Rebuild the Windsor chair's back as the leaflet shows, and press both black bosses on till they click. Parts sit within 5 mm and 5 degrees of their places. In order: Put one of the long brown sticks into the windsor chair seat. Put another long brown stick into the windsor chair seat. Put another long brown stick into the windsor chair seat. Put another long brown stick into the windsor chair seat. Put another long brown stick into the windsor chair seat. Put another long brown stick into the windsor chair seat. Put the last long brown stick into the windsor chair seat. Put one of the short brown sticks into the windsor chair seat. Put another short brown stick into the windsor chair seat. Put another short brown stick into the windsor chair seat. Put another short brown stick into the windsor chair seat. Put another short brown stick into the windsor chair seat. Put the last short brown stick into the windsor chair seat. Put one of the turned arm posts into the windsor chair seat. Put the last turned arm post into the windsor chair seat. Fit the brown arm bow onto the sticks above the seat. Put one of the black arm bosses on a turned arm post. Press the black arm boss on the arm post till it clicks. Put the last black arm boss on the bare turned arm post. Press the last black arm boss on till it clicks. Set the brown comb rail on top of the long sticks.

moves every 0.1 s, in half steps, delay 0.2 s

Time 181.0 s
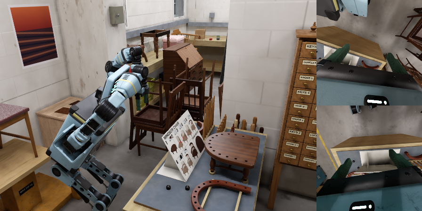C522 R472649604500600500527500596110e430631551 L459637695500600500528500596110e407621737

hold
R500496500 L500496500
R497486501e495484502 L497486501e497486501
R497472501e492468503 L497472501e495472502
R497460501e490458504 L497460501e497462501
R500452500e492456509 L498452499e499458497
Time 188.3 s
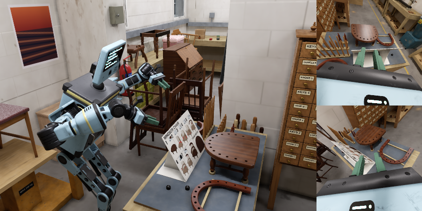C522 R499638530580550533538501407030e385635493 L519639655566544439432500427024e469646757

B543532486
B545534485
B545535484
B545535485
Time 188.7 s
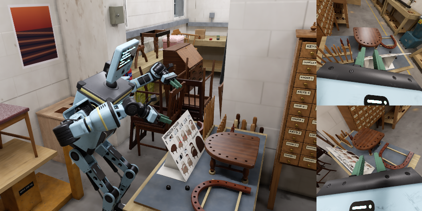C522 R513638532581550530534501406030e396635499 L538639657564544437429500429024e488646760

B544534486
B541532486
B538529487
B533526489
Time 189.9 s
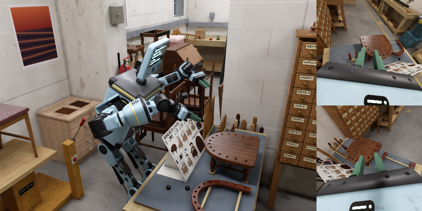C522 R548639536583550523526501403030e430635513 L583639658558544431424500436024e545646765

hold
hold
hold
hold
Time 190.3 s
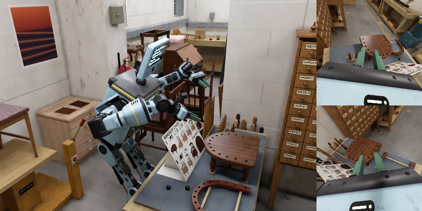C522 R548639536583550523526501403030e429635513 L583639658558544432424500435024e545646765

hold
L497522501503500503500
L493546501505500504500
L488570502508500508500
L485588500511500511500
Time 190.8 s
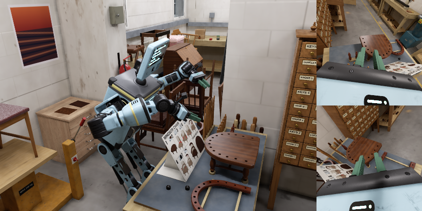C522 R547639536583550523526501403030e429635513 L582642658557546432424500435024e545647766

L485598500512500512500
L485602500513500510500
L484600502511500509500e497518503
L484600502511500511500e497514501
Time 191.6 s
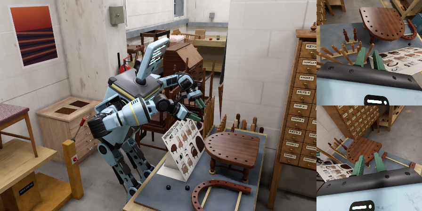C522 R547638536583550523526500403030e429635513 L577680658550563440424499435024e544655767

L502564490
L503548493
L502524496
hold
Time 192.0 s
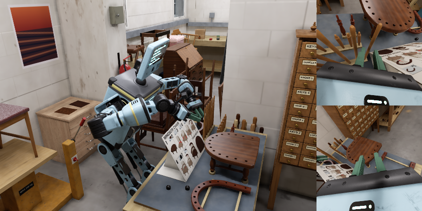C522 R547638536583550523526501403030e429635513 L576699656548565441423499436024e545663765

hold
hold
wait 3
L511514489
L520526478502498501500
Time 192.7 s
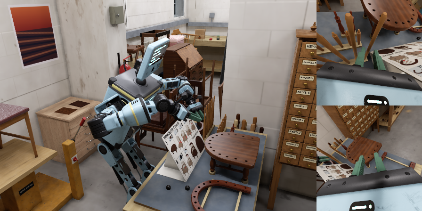C522 R547639536583550523526501403030e429635513 L576701656548565441423499436024e545663765

L520532474e522514468
L519526475e518510473
L513516486
hold
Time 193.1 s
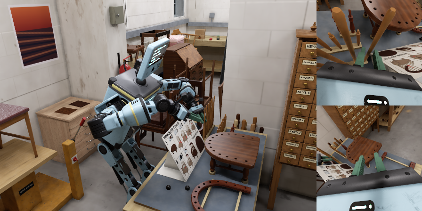C522 R548639536583550523526501403030e429635513 L580706652549566442424500435024e549666760

hold
L500498500500500500476
L500500500
L500500500
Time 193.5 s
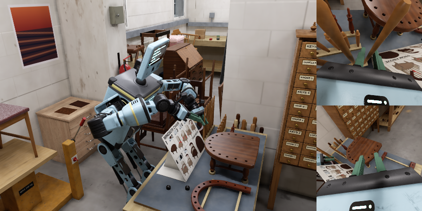C522 R547638536583550523526501403030e429635513 L581708650549566442424500435024e550667759

hold
hold
hold
L500476500
L500448500
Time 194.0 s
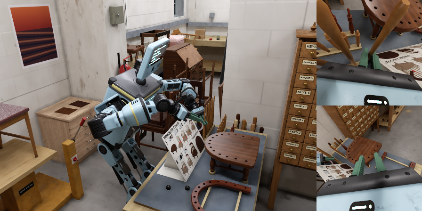C522 R547639536583550523526501403030e429635513 L581708650549565442424500435009e550667759

L505424498
L510410496
L517400492e514456488
L522394490e516454483
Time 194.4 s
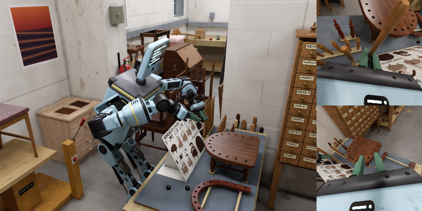C522 R547638536583550523526501403030e429635513 L582692650549565442424499435009e551661758

L523392486e517454475
L522398479
L521422450
L522450418
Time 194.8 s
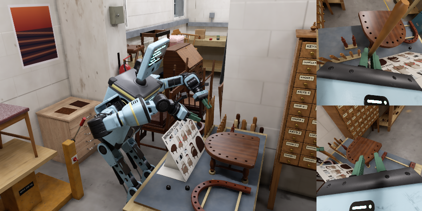C522 R547638536583550523526500403030e429635513 L587672647548565442424499435009e554653755

L518472397499500497500
L511486392
L500492392e526486392
L492494390500500500500e517478392
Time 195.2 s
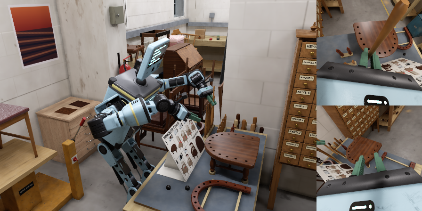C522 R548639536583550523526501403030e429635513 L591662626548565442423499436009e564648731

L486498390
L481500390
L481500392
L480500394
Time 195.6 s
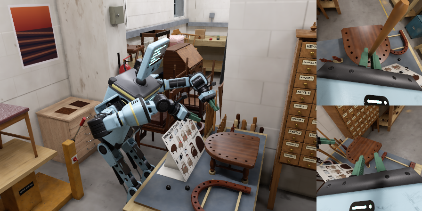C522 R548639536583550523526501403030e429635513 L589661602548566442423499436009e567644707

L479500391501500498500
L481502392
L483508402
L486516416e468496421
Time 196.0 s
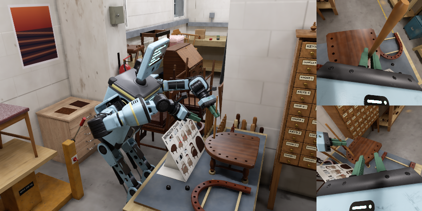C522 R547638536583550523526501403030e429635513 L585661578548566443423500436009e563643684

L489524439
L493528460
L497520481
L499508493
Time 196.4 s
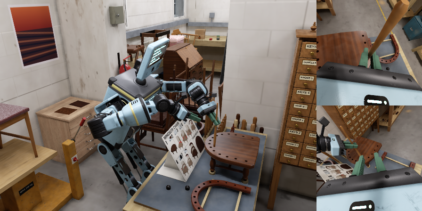C522 R547638536583550523526501403030e429635513 L582665564548566443423500436009e558642672

hold
hold
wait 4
L498504499
L496508498
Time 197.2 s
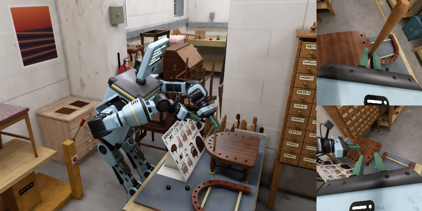C522 R547639536583550523526501403030e429635513 L582667563548566442423500436009e557644670

L497510497498498499500
L499510497
L500512500500500500500
L499512502
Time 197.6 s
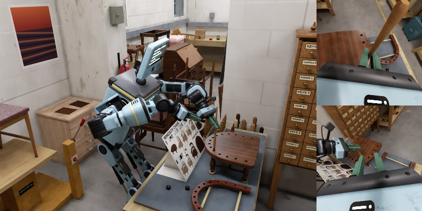C522 R547639536583550523526501403030e429635513 L582668562549565442424500435009e557645670

L499512502
L500512500
L500510500
L500510500
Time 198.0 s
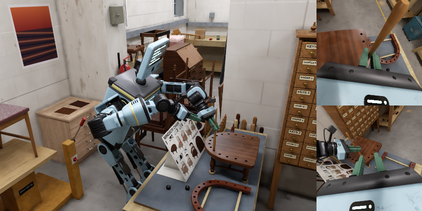C522 R547639536583550523526501403030e429635513 L581671562549565442424500435009e557646670

L500510500
L500510500
L500510500
L500508500
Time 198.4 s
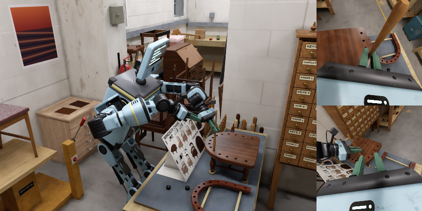C522 R547639536583550523526501403030e429635513 L581673562549565442424500435009e557648670

hold
hold
L500502500500500500515
hold
hold
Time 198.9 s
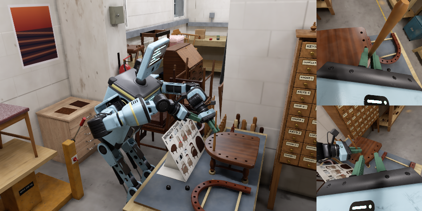C522 R547638536583550523526501403030e429635513 L581674563549565442424500435009e557648670

hold
L492494508
L481482525
L475476548
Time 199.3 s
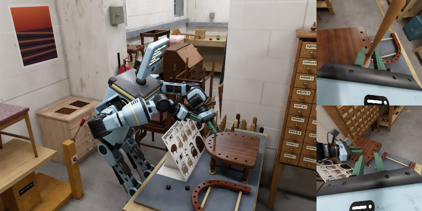C522 R547639536583550523526501403030e429635513 L581674563549565442424500435024e558648671

L475478574
L483486593
L493496604
L497502610501500503500e525502600
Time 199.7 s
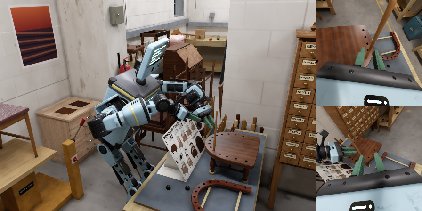C522 R547638536583550523526501403030e429635513 L576670575549565442424500435024e563646684

L497504610e518496605
L497502610e511498607
L497502610
L499504610
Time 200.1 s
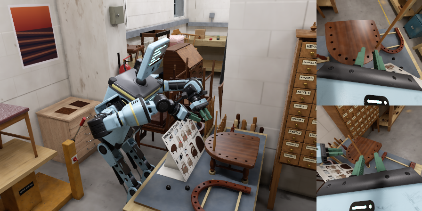C522 R548639536583550523526501403030e429635513 L575670596549565442424499435024e566647701

L499504610
L499504610
L497504610
L497504610502502501500e458502615
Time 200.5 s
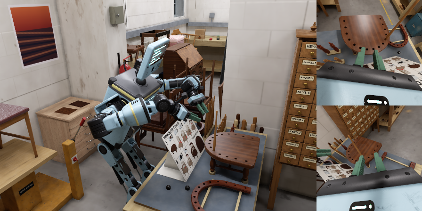C522 R548639536583550523526501403030e429635513 L574670622549565442424499435024e564649730

L498508608e447502621
L502520603e437512612
L509538593e431516601
L516558576
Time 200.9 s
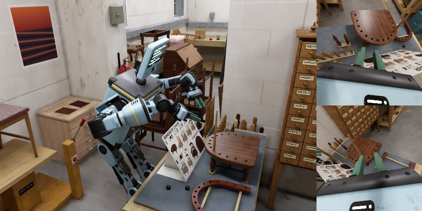C522 R547639536583550523526501403030e429635513 L573671646548565442423499436024e553651756

L520574556
L523584538
L526588526
L522580520
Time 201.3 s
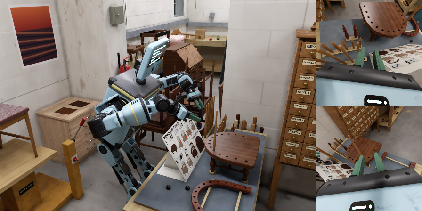C522 R547638536583550523526501403030e429635513 L576685662548566442423500436024e541656770

L517564516
L511542511
L505518504
hold
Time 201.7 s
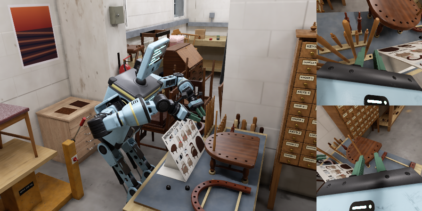C522 R547639536583550523526501403030e429635513 L580701666548566442423500436024e538659773

hold
hold
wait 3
L510512487499500502500
L519522475
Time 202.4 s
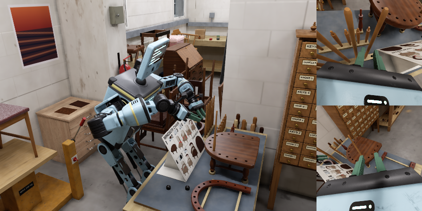C522 R547638536583550523526501403030e429635513 L581702666548566442423500436024e538659773

L523526471
L522524474498498499500e524512475
L513514486e514502487
hold
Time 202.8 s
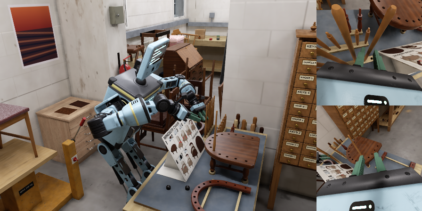C522 R548639536583550523526501403030e429635513 L585706661548566442423499436024e543662767

L500500500
L500500500500500500476
hold
hold
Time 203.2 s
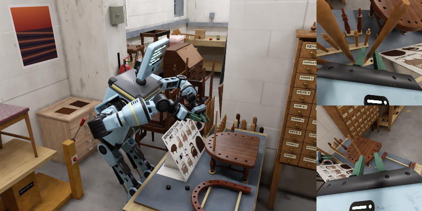C522 R547638536583550523526501403030e429635513 L585708660549565442424499435024e544662767

hold
hold
hold
L500476500
L501452498
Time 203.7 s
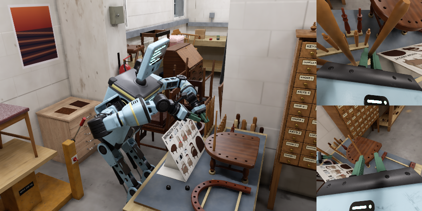C522 R547638536583550523526501403030e429635513 L586708660549565442424499435009e544662767

L500430494
L502416486
L505408474
L508404465
